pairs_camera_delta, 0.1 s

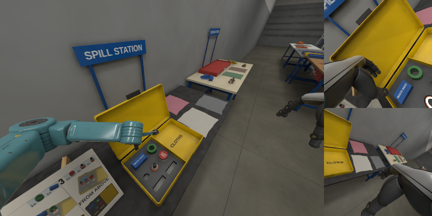R 394 53 317, 0 80 60, 17 -59 79, 96, tips 15 -12 123, 21 106 124, 4 106 125. L -141 177 542, 0 79 61, 56 50 -66, 46, tips 15 -17 124, 21 -77 125, 4 -77 125. Base. Camera 701, 0 -80 -60

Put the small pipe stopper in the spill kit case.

R: position x=+0 y=+0 z=+0 | L: position x=-32 y=-34 z=-18 rotation rx=-0.5 ry=+0.0 rz=+0.0 grip=+1 thumb thumb_x=+0 thumb_y=+0 thumb_z=+0 index index_x=+0 index_y=+0 index_z=+0 middle middle_x=+0 middle_y=+0 middle_z=+0 | base forward=+0 left=+0 turn_left=+0.0
